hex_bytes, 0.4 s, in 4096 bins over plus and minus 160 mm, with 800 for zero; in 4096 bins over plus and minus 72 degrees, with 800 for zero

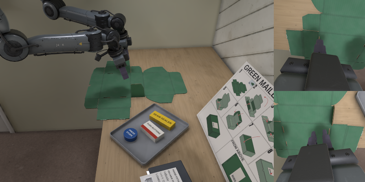R -73 529 854, 25 97 7, 25 1 -97, 22. L -72 530 1040, 14 99 4, -6 5 -100, 0. Base. Camera 1455, -2 59 80, 100 3 0

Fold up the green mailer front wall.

6C862E9788018607CC2A64A08B07BF8BB84EA3BFEF800800800
